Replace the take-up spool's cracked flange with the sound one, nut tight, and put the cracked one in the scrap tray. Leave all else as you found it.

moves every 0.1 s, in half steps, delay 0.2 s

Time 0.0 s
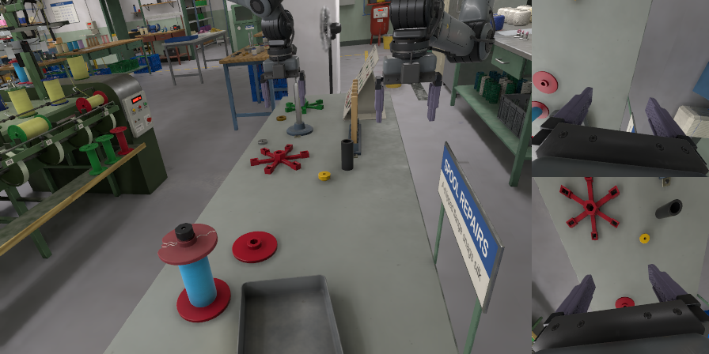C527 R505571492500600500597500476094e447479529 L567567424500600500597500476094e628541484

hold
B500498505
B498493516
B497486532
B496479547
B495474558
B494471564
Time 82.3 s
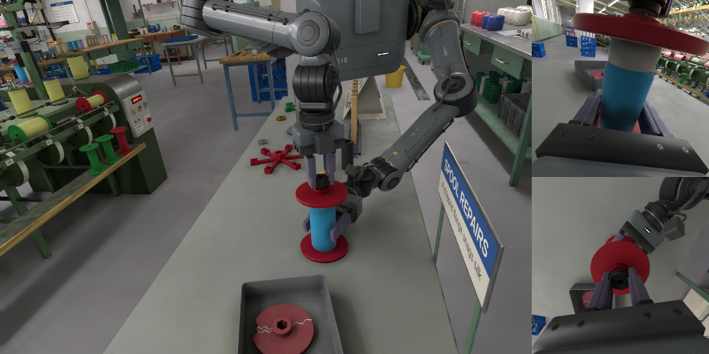C527 R518591407501600500599499512030e464502454 L514621403438510422422500563061e619572474

R496504501500514500500
hold
hold
R502500499
hold
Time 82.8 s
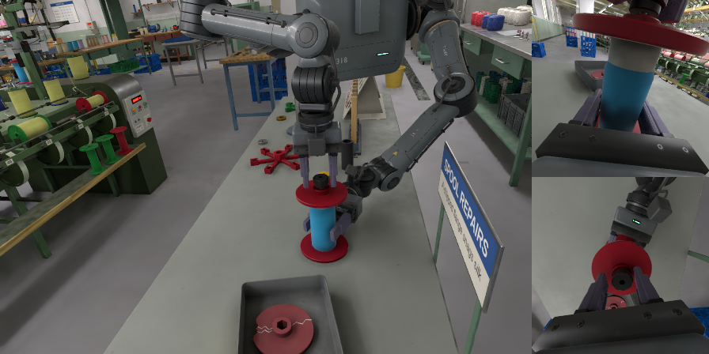C527 R518591407501600500599499486047e464504453 L514621403438510422422500563061e619572474

hold
R500500500500458500500e504488501
R500500500500414500500
R500500500500400500500
R500500500500398500500e507484502
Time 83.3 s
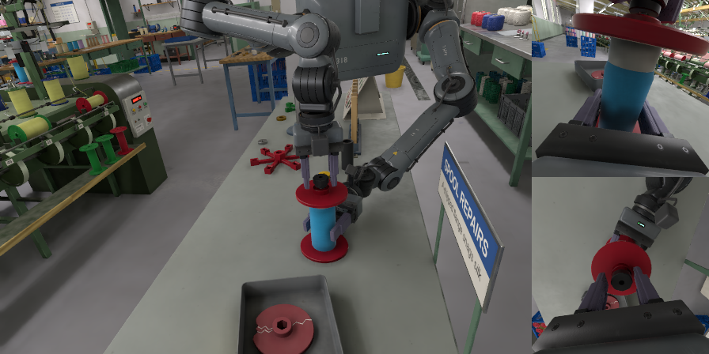C527 R518591407500600500600500509047e464503453 L514621403438510422422500563061e619572474

R500500500500398500500
R500498500500398500500
R500500500500398500500e509478503
R502500499500398500500
R502498499500398500500
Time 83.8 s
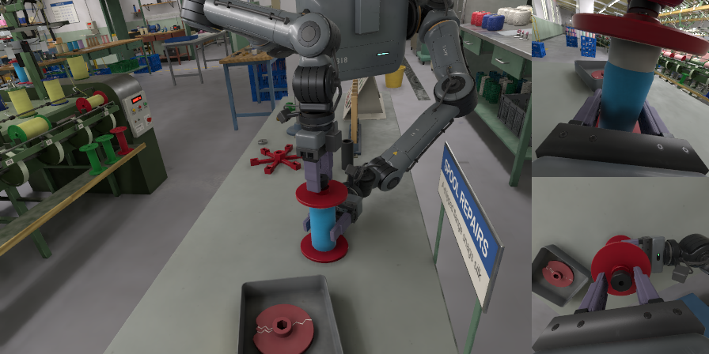C527 R518591407500600500549499587047e466499454 L514621403438510422422500563061e619572474

R500500500500398500500
R500500500500400500500e498502501
R500500500500400500500
R500500500500398500500
R500500500500398500500e498500501
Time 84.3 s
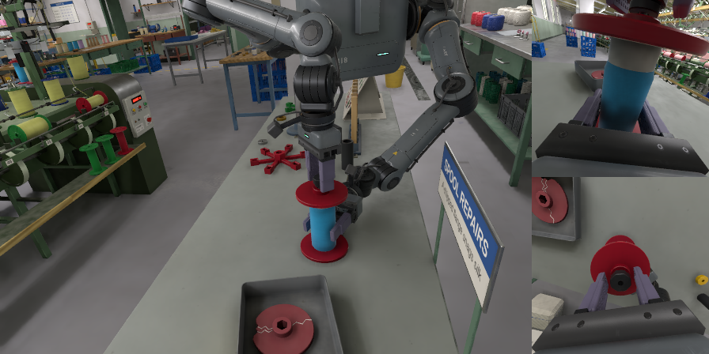C527 R518591407500600500456499590047e467496454 L514621403438510422422500563061e619572474

R500500500500398500500
R499500498499398498500e496506499
R501500498499398498500
R500500500500400500500
R500498500500398500500e500502500
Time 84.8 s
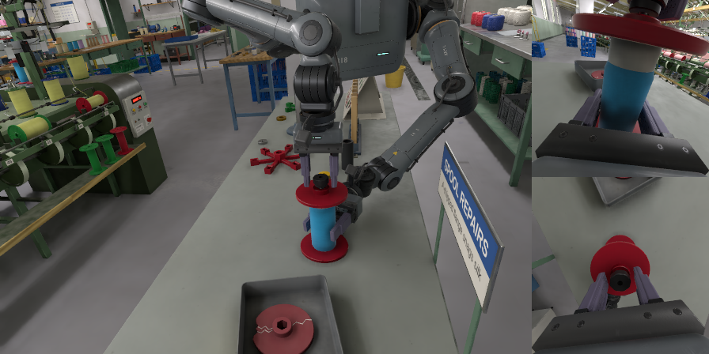C527 R518591406500600500401500513047e467496454 L515621403438510422422500563061e619572474

R500500500500398500500
R500500500500398500500
R502498499500398500500e498504499
R500500500500400500500
R498502501500398500500
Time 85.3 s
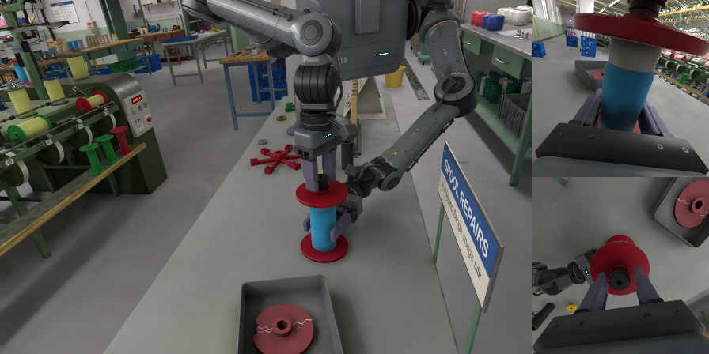C527 R518591406500600500433500425047e468495454 L515621403438510422422500563061e619572474

R500500500500398500500e500500500
R500500500500398500500
R500500500500398500500
R502498499500404500460e499506498
R500498500502434499460
